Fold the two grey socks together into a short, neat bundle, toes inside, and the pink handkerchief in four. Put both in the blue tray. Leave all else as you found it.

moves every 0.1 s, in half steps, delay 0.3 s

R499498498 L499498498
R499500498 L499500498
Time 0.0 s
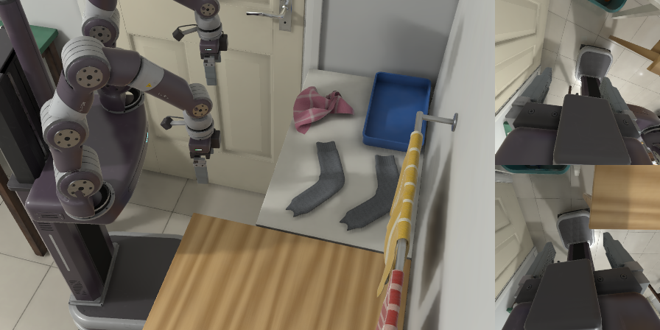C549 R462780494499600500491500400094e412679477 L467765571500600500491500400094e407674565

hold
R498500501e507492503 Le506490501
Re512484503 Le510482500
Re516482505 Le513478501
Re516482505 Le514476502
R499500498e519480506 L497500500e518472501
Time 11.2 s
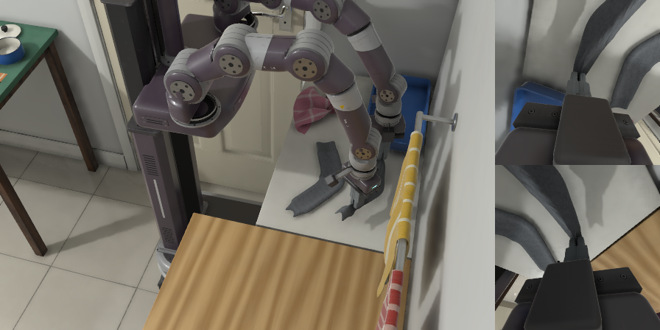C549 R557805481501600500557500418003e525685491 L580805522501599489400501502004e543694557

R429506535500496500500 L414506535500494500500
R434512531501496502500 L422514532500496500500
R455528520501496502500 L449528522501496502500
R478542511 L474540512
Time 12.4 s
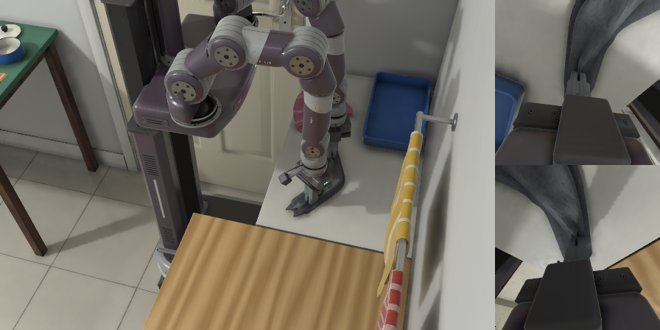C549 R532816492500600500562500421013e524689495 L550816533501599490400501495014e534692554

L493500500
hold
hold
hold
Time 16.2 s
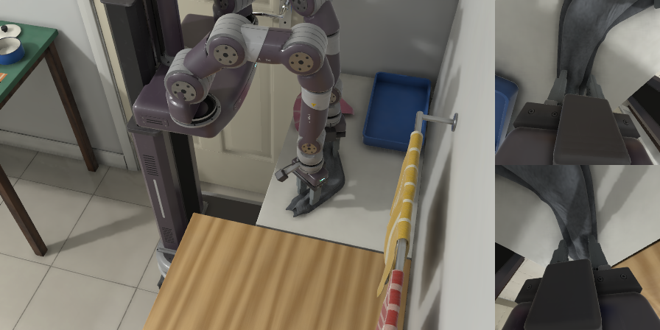C549 R531813494500600500562500421040e522684496 L548813532501599490400500494040e532687554

R430464420500546500500e420468444 L466474443505480496504
R423472415500550500500e422474440 L465482439506476495500
R422472416501550502500e428476438 L465484441504476495504
R422472416501552502500e429476440 L465488441502476496500
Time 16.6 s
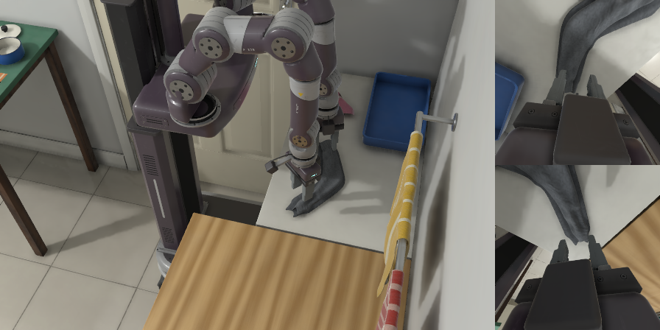C549 R521801484500600500544500410040e509674487 L543803525503600492401502485047e525680548

R421472414498552501500e428478446 L465492441505476496500
R419472416498550501500e430480452 L465498441505476496500
R421472414498550501500e429484457 L465500441503478498504
R421472414500552503500e431488466 L465504441503478498500e481514481
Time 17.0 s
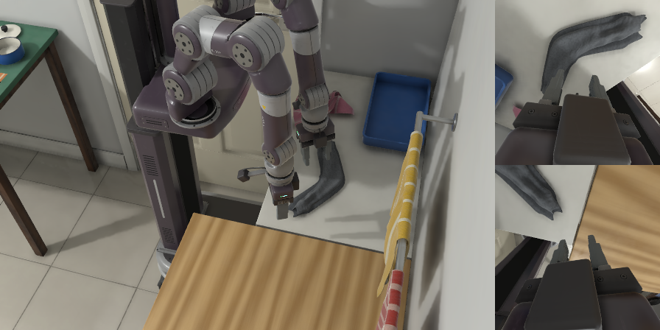C549 R506795465501600501507501400040e493669474 L536800512508600497406507468051e515681541

R422472416500552503500 L463508443505478496500
R420470417498552501500 L465512441506478498500
R423472418497550502500 L466512443504478499500
R435476431498542504500 L472508454503482498500
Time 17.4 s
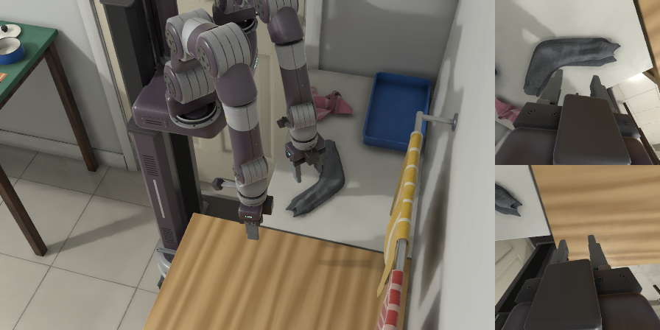C549 R490789447501600501469501405040e478665466 L529801498511599502413510452055e508687534

R451482449500530503500 L478506466502486499500
R471490474498516501500 L488504484500492500500
R490494493498506501500
L500498503
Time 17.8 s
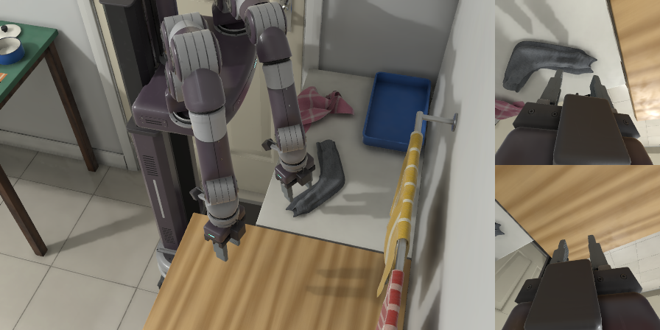C549 R476784430501600500440501420040e468665462 L522803486512599509421514440055e503697528

hold
L500502500
L499516498
L498534497500498500500
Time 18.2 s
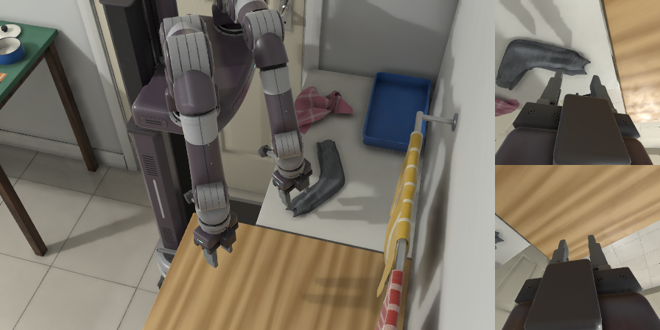C549 R473783428500600500436500423040e467665462 L521804485511599509422514438055e503697528

L496548495
L496552498500498500503
L498542501
L500530503
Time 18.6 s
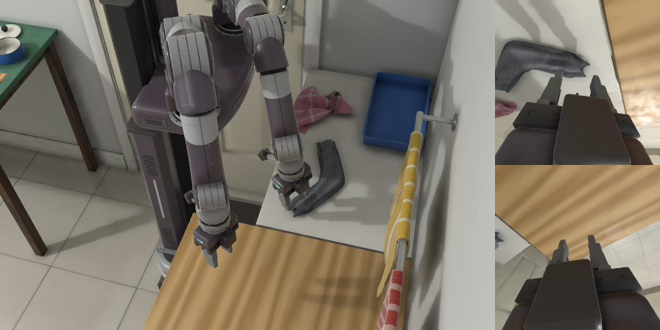C549 R473783428500600500436500423040e467665462 L521809484511599509423514438055e503705527

L502514503
L505504506497500500492
L509504509
L511504512502500499486
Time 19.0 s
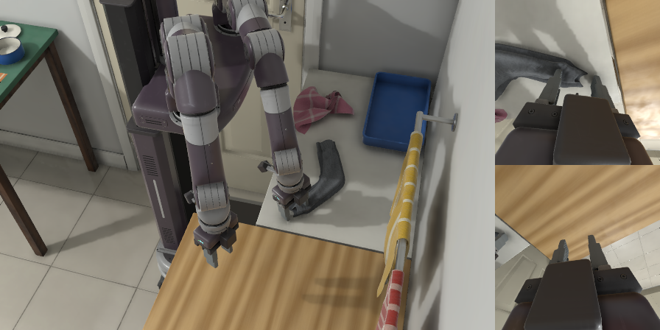C549 R473783428500600500436500423040e467665462 L521817484511599509423514437058e503711526

L515504514
L515504514502500499490
L513504515500500500490
L512504513499500498490
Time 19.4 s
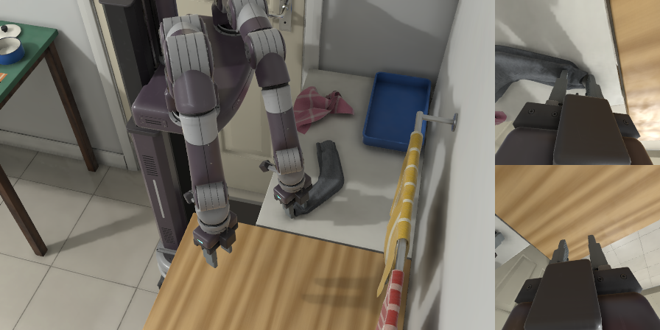C549 R473783428500600500436500423040e467665462 L522818485511599509423514437036e505710526

L511504512502500499490
L510504510502500499490
L505504506500500500492
L502504506500500500492
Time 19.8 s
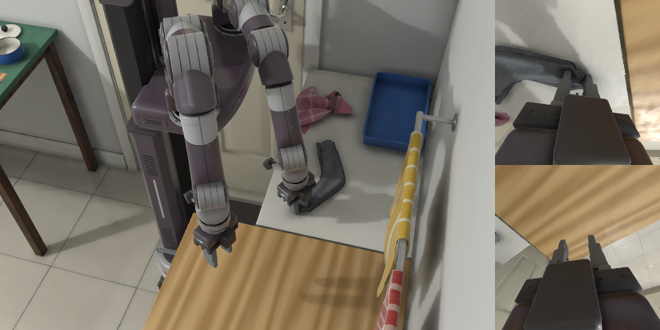C549 R473783428500600500436500423040e467665462 L524818487511599508423514438017e506709527

L501504504500500500494
hold
hold
hold
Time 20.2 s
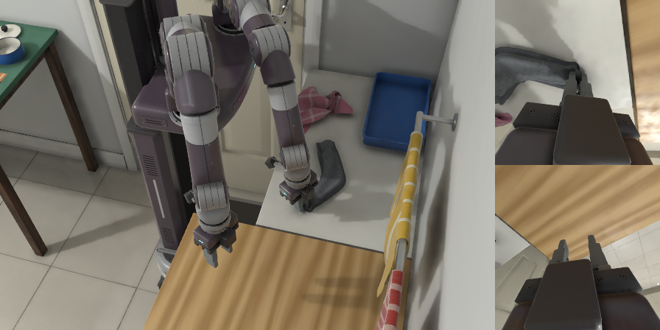C549 R473783428500600500436500423040e467665462 L526818488511599509423514438009e507709527

L500504503500500500500
hold
L498504504500500500490
hold
L502494506498500501500
L507476510496500505500
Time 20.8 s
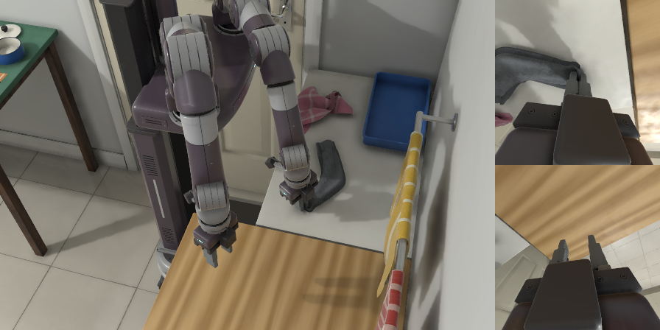C549 R473783428500600500436500423040e467665462 L526818488511599509423514438004e507709527

L516454515493496510500
R500498503 L526436523487490517500
L534438533477480526500
L541452539466466535500
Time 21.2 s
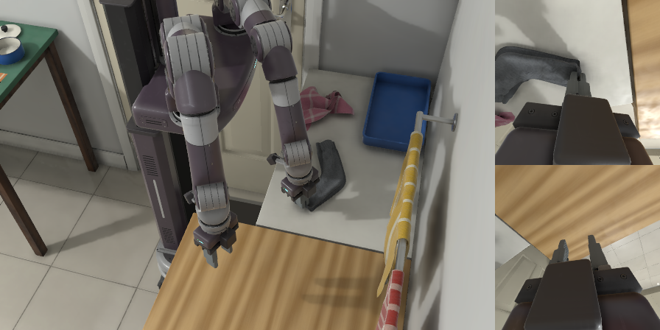C549 R473783428500600500436500423040e467665462 L527813489508600506423510436004e509702529

L545476544460460537500
L548500546459462532500
L545518544462466525500
L539528541467472519500
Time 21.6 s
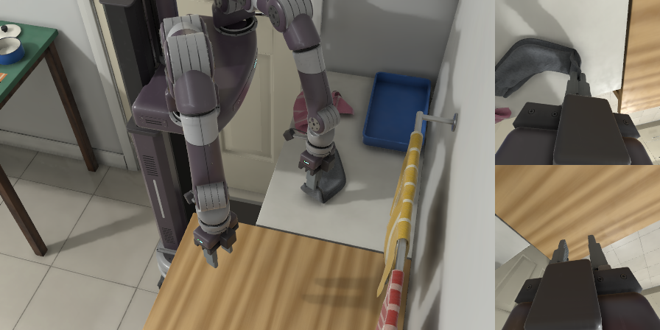C549 R473783428500600500436500423040e467665462 L537804498484596478444473422004e524689541

L528530532477480512500
L515528521488490504500
L507520513
L503508510
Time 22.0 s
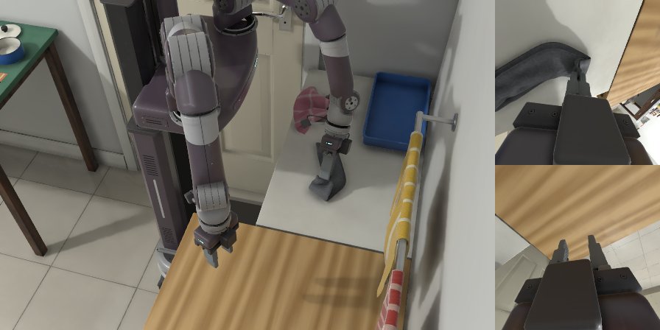C549 R473783428500600500436500423040e467665461 L544809506479587456463451421004e536695552

L504498512500500500510
L506494518500500500506
L506496518500500500529
L505496516
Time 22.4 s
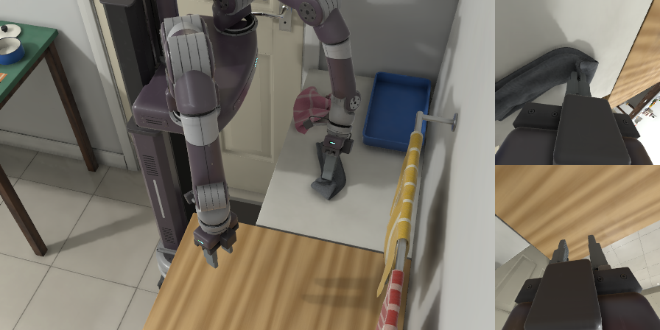C549 R473783428500600500436500423040e467665461 L546812508479587455464450421004e538698554

L503496510
L501498504
hold
hold
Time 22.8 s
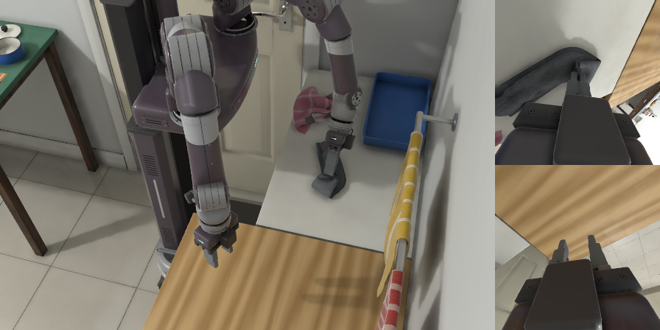C549 R473783428500600500436500423040e467665461 L547811511479587455464450421024e539697556

hold
hold
L504482512508500497500
L507464527517498493500
L504454554527484493500
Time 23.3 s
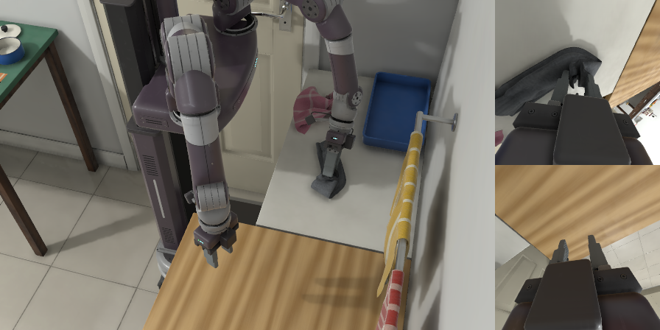C549 R473783428500600500436500423040e467665461 L547811512479587456463451421033e539697556

L500456582533468494513
L495472602536456499500
L491492610535448504521
L491508596529454506500
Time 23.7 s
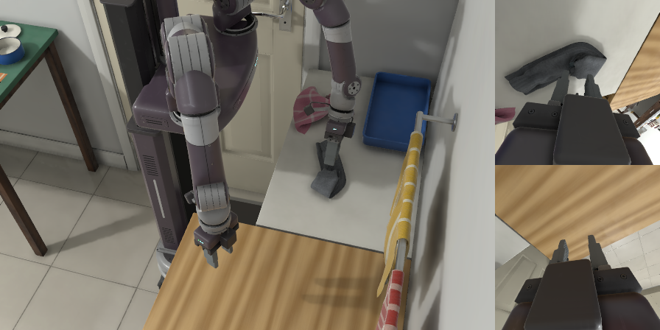C549 R473783428500600500436500423040e467665461 L548802525489595472476470408046e536684558

L492514575525466507500
L495510544515480504500
hold
L495500506
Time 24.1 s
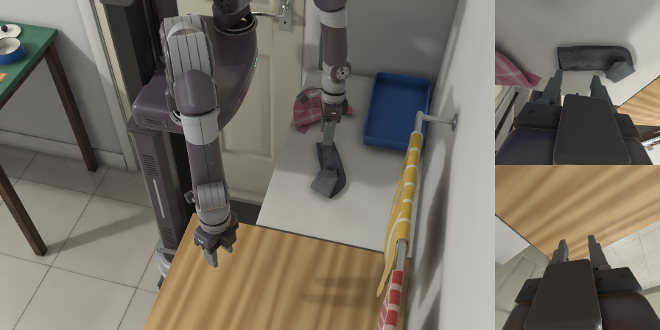C549 R473783428500600500436500423040e467665461 L547803541491599487504487401055e538679561

hold
hold
hold
hold
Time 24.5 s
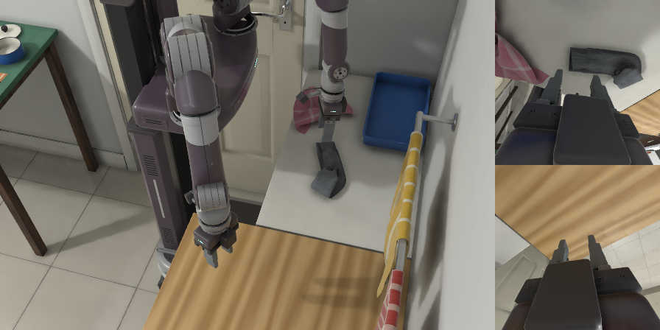C549 R473783428500600500436500423040e467665461 L546803543491599489507490401055e538679561

L506518501500494500500
L512538499500490500500
L510548497500490500500
L509552499500492500500
L506542501499496498500
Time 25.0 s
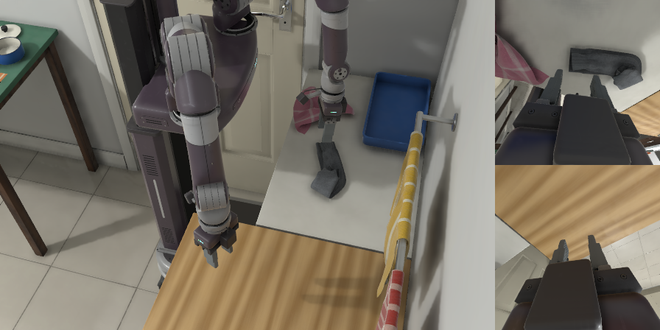C549 R473783428500600500436500423040e467665461 L547807543491599489510490401055e540683560

L501528502
L499514498
L499504496500500500492
L500504490498500501500
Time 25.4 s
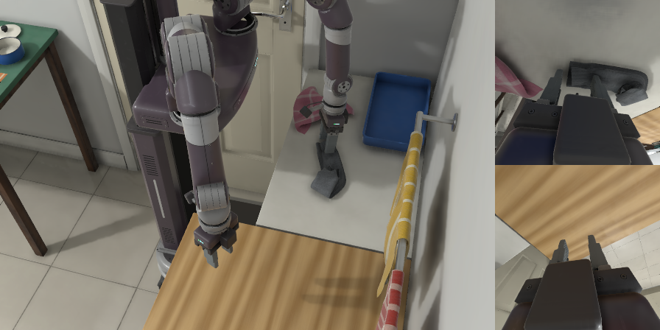C549 R473783428500600500436500423040e467665461 L549817543492599489515490402055e542692559

L503504483498500501487
L503504480
L503504483496500501490
L504504482496500501490
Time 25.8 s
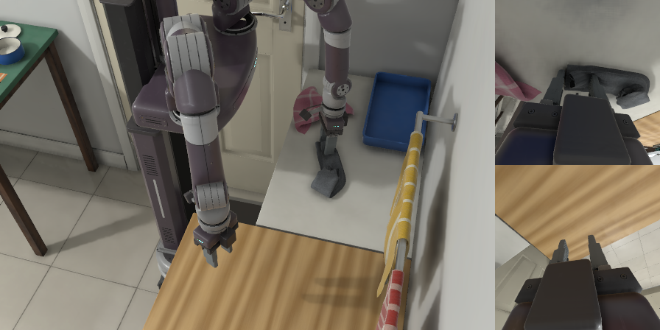C549 R473783428500600500436500423040e467665461 L549818542492599489515491402036e542692557

L503504483498500501490
L502504486498500501490
L501504492498500501492
L500504497500500500492
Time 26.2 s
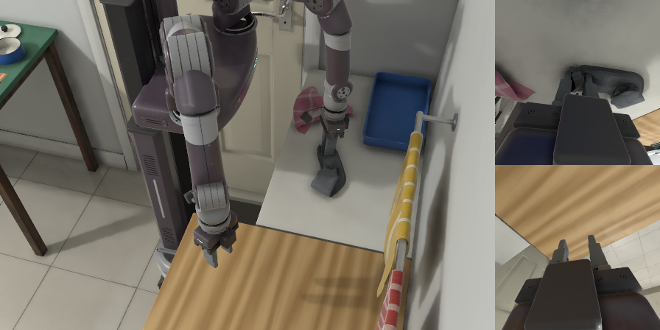C549 R473783428500600500436500423040e467665461 L549818538492599489515490402017e541693556

hold
hold
hold
hold
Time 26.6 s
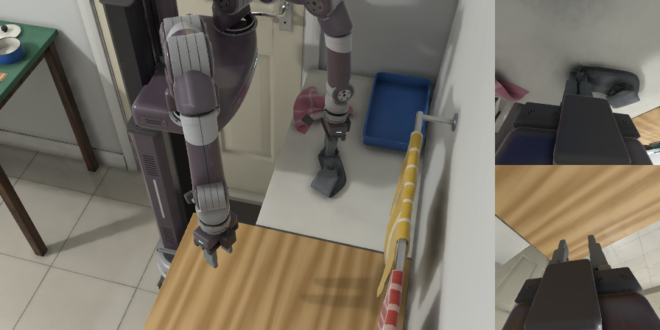C549 R473783428500600500436500423040e467665461 L550818537492599488515490402008e541693555

L496488495
L495468486503500500500
L495448476506502501500
L494434472507504500500
L493432466512508499500
